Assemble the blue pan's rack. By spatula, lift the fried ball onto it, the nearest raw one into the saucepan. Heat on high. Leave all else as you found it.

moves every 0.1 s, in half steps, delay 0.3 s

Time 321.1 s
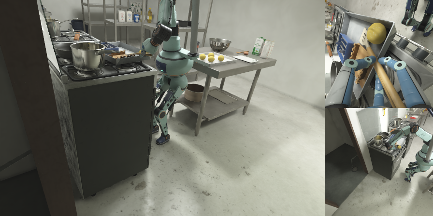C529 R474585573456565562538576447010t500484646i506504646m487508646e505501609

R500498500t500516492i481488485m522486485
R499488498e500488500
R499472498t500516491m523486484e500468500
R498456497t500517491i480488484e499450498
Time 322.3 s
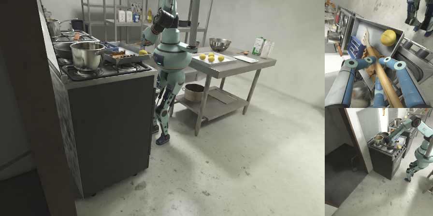C529 R473568573455565562538576448009t500484645i505504645m488508646e506481608

hold
hold
R498494494501496497500
R502484489499490496500
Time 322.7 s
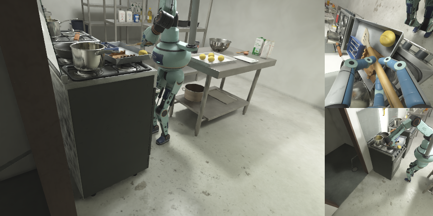C529 R474568573455565562538576448009t500484645i505504645m488508646e506481607

R507472481497480495500
R507460474494472492500
R505454471493468490500
R501452473493466490500
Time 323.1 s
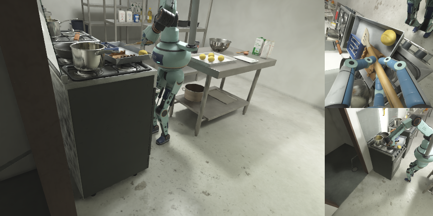C529 R474565571452566558544575450009t500484645i505504645m488508646e507479609

R498454475494466492500i478488483m525483481
R496454476494468492500
R492452477493466490500
R488452479493466490500
